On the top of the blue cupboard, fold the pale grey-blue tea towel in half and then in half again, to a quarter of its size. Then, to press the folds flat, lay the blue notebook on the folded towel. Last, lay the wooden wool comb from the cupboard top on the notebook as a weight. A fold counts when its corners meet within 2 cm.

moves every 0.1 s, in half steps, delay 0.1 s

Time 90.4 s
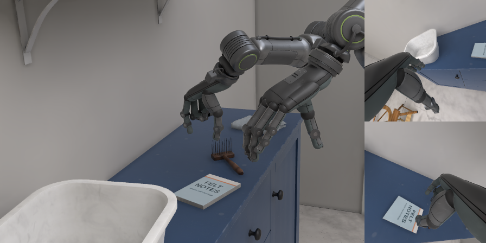C518 R506606559500600500427500569047t518511646i518600648m508552588r488548578l475546571e596557594 L542587479500600500599500516114t518513647i525376648m505376649r485375645l467377622e636583472

R503496501
hold
hold
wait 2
R505496506
R504496509
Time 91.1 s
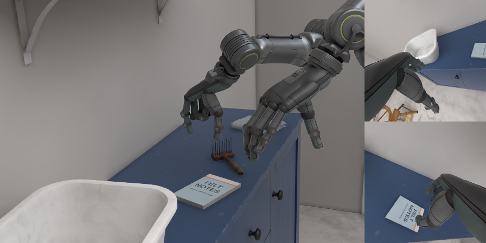C518 R506606558500600500427501568047t518511646i518600648m508552588r488548578l475546571e596555592 L542587479500600500599500516114t518513647i525376648m505376649r485375645l467377622e636583472

hold
hold
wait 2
Rt500497501i500505499m500501502
Rt499483501i501521496m499507517r500500507l500500502
Rt499464494i504536489m497539542r497519540l500502525
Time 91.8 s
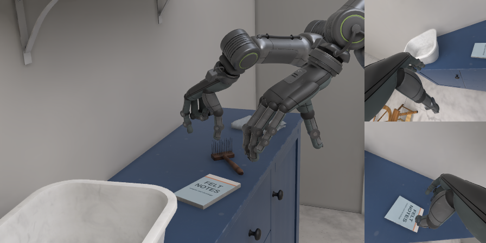C518 R506605559500600500427501568050t518509647i518603647m508552590r488548578l475546571e596556593 L542587479500600500599500516114t518513647i525376648m505376649r485375645l467377622e636583472

Rt499455483i506543482m497582540r495563555l495533551
Rt501465481m499588519r494601534l487581540
Rt500480484i503519488r499582506l487598501
Rt501492492m501525493r502542490l491565481
Rt500498496m500511495r503516491l501525481
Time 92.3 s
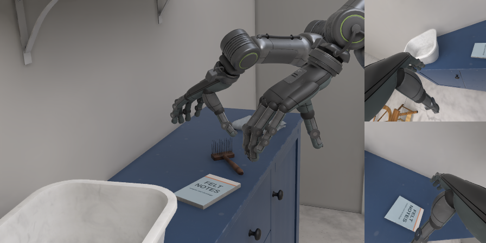C518 R506605559500600499427501568114t517458627i524652627m505646630r483644628l462635613e596556593 L542587479500600500599500516114t518513647i525376648m505376649r485375645l467377622e636583472

Ri501501499r501509495l502508490
R503502503t500500499 L503502501
R503514503e495508498 L501514502e496516502
R503532503e495526498 L502532504e496534502
R503550503e495542498 L502550504e497550503
